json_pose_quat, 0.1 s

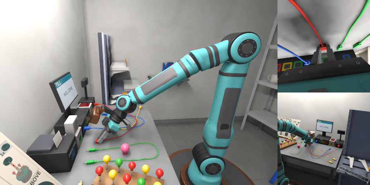R 597 -244 778, 63 -7 -78, 11 99 1, 19. Camera 703 371 1249, -43 -83 -34, -89 45 3
{"arm": {"position": [0.597, -0.244, 0.778], "rotation": [0.333, 0.053, 0.941, -0.016], "gripper": 0.019}}

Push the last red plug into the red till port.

{"arm": {"position": [0.595, -0.252, 0.794], "rotation": [0.334, 0.058, 0.941, -0.022], "gripper": 0.000}}
